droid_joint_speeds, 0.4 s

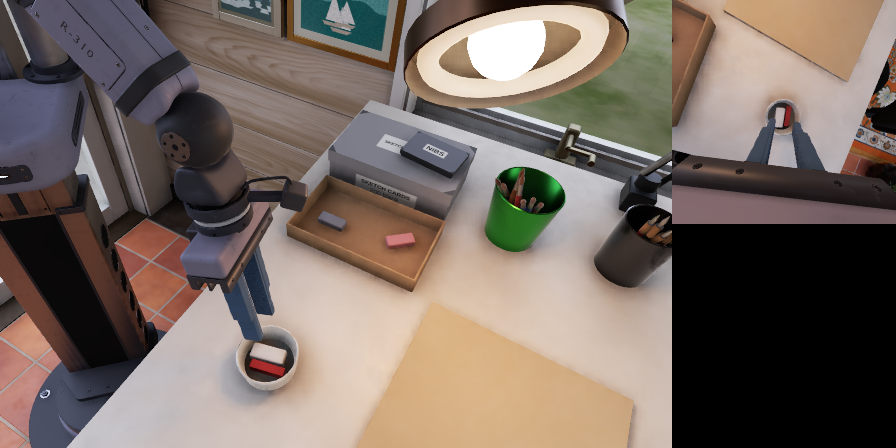R joints -51 40 94 -5 33 -4, 393 397 85, 17 14 -98, 85 -52 7, 32. Torso joints 829. Camera 734 365 599, -67 25 -70, 29 96 7

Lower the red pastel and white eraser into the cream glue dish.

[0.01, -0.46, 0.43, -0.01, 0.04, -0.01, 0.14, 0.000]
